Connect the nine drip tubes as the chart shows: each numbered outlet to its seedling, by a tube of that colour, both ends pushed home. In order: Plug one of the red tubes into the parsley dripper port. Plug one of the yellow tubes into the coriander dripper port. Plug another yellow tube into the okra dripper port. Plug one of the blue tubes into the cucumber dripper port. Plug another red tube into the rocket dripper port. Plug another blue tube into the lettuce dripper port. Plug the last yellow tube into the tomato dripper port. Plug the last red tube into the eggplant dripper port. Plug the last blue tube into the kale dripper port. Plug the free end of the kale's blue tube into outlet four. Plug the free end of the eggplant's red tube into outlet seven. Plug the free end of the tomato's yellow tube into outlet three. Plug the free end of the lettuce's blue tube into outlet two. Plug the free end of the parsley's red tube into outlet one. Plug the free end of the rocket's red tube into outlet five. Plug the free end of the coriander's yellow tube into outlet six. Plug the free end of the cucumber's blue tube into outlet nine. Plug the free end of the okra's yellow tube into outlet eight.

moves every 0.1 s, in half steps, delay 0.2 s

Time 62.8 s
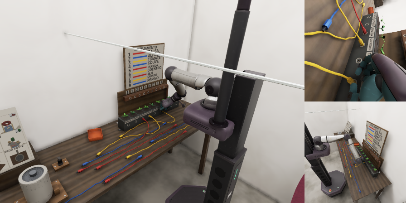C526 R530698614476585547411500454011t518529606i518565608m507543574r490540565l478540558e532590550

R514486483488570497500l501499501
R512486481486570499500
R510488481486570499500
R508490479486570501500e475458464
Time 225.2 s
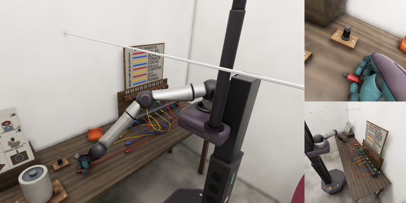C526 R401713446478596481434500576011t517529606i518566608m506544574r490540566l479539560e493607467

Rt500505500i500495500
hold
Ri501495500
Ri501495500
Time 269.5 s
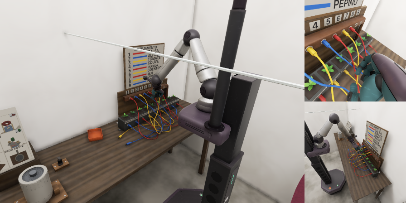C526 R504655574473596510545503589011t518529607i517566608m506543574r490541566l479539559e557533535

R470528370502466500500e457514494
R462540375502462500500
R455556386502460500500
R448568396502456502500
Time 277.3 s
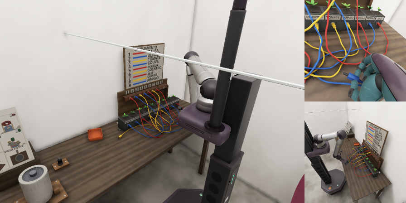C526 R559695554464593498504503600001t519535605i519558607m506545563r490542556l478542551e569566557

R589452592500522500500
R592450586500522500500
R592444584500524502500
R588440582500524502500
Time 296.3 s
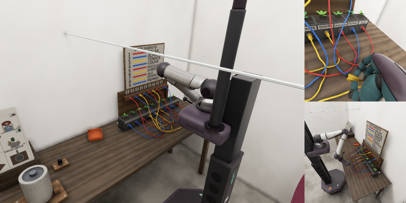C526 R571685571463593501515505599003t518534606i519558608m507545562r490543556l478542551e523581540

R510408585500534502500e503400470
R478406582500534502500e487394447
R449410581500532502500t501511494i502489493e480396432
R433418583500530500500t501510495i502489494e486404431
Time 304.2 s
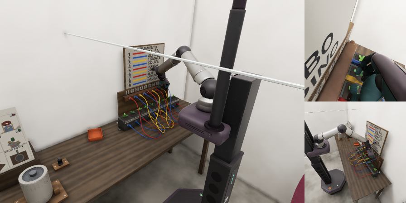C526 R526657644478596515576507564014t517526606i517566607m507543571r490541562l478540556e552557550

R570436429t499475517i499534515r500500502
R577432421t502472511r500500502l500500502e543400444
R579432416r500500502
R579434418t499490500m500500501
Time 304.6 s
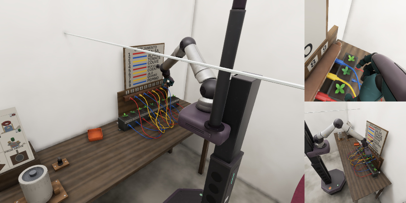C526 R537647633478596516576507564060t516499623i515603624m507543574r490541564l478539558e557541542

R573438423t498497499r500499501
R566446432r500499501
R551458445
R538468460
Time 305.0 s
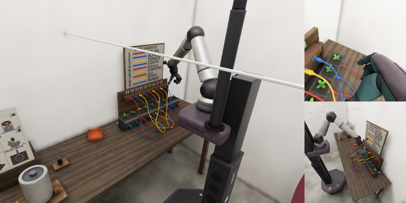C526 R549636620478596516576507564072t515487623i515606624m507543574r490540566l478539559e564526530

R524480476
R515488487
hold
hold
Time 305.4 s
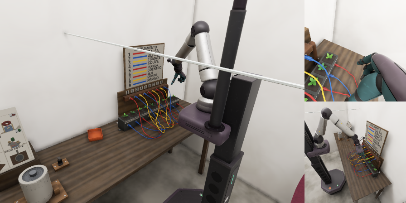C526 R554632614478596515576507564072t515488623i515606624m507543575r490540566l478539559e567522524

hold
hold
hold
hold
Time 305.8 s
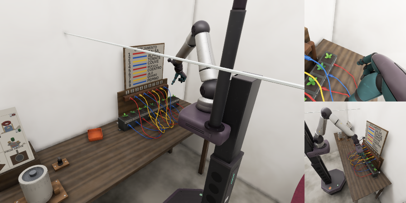C526 R555632614478596515576507564072t515488623i515606624m507543575r490540566l478539559e567521524

hold
hold
hold
hold
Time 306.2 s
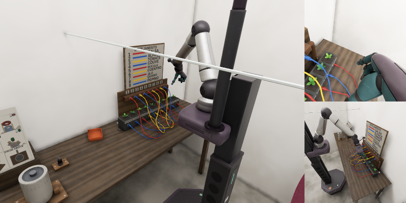C526 R555632614478596515576507564072t515488623i515606624m507543575r490540566l478539559e567521524

done
